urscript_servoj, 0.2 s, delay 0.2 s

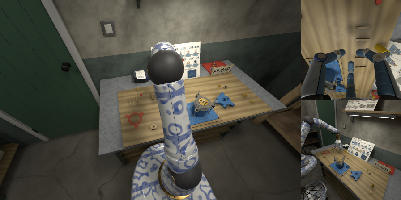R joints -12 31 -29 92 14 60 12, 542 -91 139, 0 -5 -100, 84 -54 3, 33, tips 0 -25 147, 21 12 146, -21 12 146. Torso joints 523. Base. Camera 14 131 703, 62 -17 -77, -26 -97 0
servoj([-0.2108, 0.5405, -0.5143, 1.6135, 0.2413, 1.0471, 0.2129])
rq_move(195)
set_thumb([0.000, -0.025, 0.147])
set_index([0.021, 0.012, 0.146])
set_middle([-0.021, 0.012, 0.146])
set_torso([0.523])
set_base([0.000, 0.000, 0.0000])

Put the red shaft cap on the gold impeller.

servoj([-0.2668, 0.7154, -0.4448, 1.4388, 0.3069, 1.0452, 0.3400])
set_index([0.021, 0.013, 0.147])
set_middle([-0.022, 0.013, 0.147])
set_base([0.000, 0.000, 0.0003])
